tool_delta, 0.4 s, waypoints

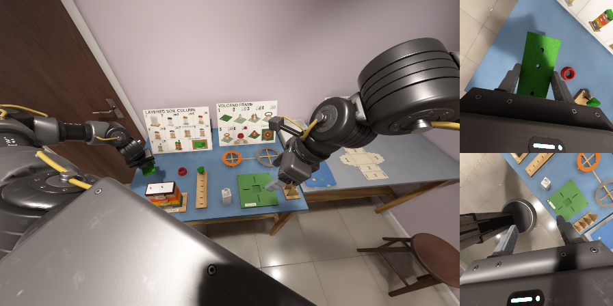R 120 358 224, -30 94 13, 39 0 92, 74. L -435 652 471, -17 94 30, 87 0 48, 57. Base. Head 28 50. Camera 840, 0 77 64, 100 0 0

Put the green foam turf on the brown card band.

R500500500 L484506473481499551497 B500500500
